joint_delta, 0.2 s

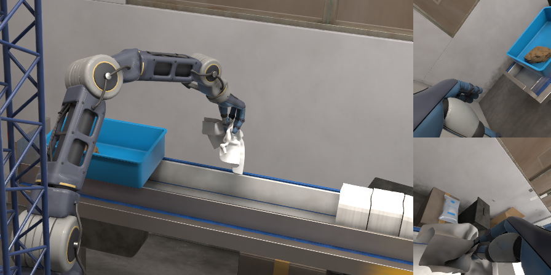R joints -7 36 -42 75 22 40 3, 803 -358 244, 3 -2 -100, 80 -60 3, 0, tips 13 34 106, 19 44 106, 4 38 106, -11 38 102. L joints 28 -5 -6 97 23 58 -42, 578 310 378, 0 0 -100, -100 0 0, 81, tips 13 10 103, 18 -89 104, 3 -89 105, -11 -90 102. Torso joints 346. Camera -878 -747 960, 89 24 -40, 28 -96 6

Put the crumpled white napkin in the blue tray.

R426468468524497508498500t504533484i496479490m501491495r500500500 L500500500500500500500500
